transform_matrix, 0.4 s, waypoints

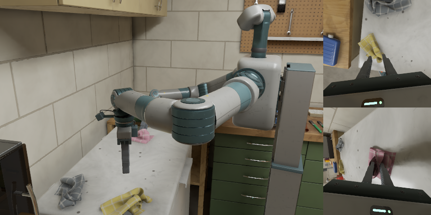R 674 -73 32, 0 71 -71, 0 -71 -71, 22. L 433 501 161, 0 0 -100, 50 -87 0, 39. Base. Camera -34 1243 665, 38 -87 -30, -91 -40 1
right matrix: 1.000 -0.003 0.001 0.674 -0.003 -0.707 0.707 -0.073 -0.002 -0.707 -0.707 0.032; gripper: 0.022
left matrix: 0.869 0.495 0.000 0.433 0.495 -0.869 0.000 0.501 -0.001 0.000 -1.000 0.161; gripper: 0.039
base: 0.000 0.000 0.000

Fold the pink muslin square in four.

right matrix: 1.000 -0.002 0.003 0.674 -0.003 -0.728 0.686 -0.081 0.000 -0.686 -0.728 0.038
